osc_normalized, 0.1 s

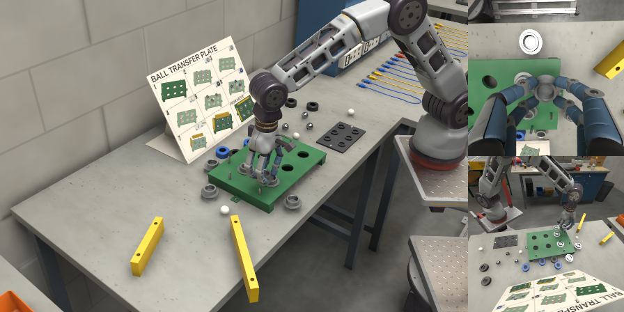R 869 248 105, 0 0 -100, 59 81 0, 26, tips 19 -21 146, 18 22 146, -18 19 146, -18 -20 147. Base. Camera 926 1269 892, 2 -81 -58, -100 -3 1

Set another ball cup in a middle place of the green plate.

[-0.003, -0.141, -0.006, 0.003, -0.001, -0.007, 0.82, 0.000, 0.000, 0.000, 0.000, 0.000, 0.000, 0.000, 0.000, 0.000, 0.000, 0.000, 0.000, 0.000, 0.000, 0.000]
